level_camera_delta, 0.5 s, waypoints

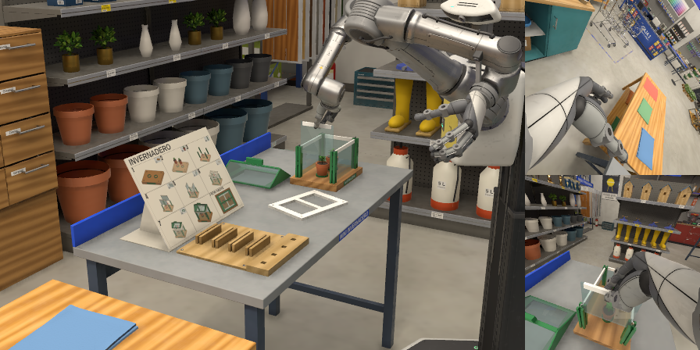R 196 629 2414, -35 87 34, 50 -13 86, 0, tips 17 43 133, 26 58 135, 7 57 135, -11 46 60. L 359 398 1458, -93 36 3, -13 -43 89, 104, tips 9 10 133, 25 -112 135, 6 -113 135, -11 -113 131. Base. Camera 865, 0 32 95, 100 1 0

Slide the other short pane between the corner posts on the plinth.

R500571500500499500501t506551463i492470483m497473481r500500500 L500500500 B500500500
